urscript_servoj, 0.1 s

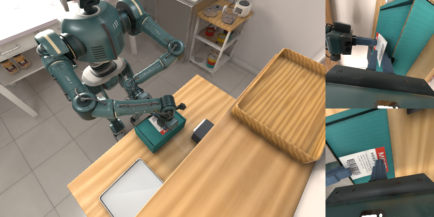R joints 84 11 -90 64 85 -86 -33, 553 -43 105, 0 0 -100, 100 -7 0, 0. L joints 80 6 -118 111 4 -97 27, 465 -32 110, 94 -7 -34, -34 2 -94, 15. Torso joints 451. Base. Camera 769 -320 837, -35 40 -85, 72 69 3
servoj([1.4633, 0.1933, -1.5683, 1.1113, 1.4825, -1.5095, -0.5841]) # right
rq_move(255) # right
servoj([1.3959, 0.1064, -2.0589, 1.9336, 0.0725, -1.6974, 0.4778]) # left
rq_move(221) # left
set_torso([0.451])
set_base([0.000, 0.000, 0.0000])

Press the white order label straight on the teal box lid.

servoj([1.4559, 0.1900, -1.5715, 1.1022, 1.4814, -1.5033, -0.5905]) # right
rq_move(254) # right
servoj([1.4000, 0.1089, -2.0528, 1.9394, 0.0781, -1.6977, 0.4738]) # left
rq_move(214) # left
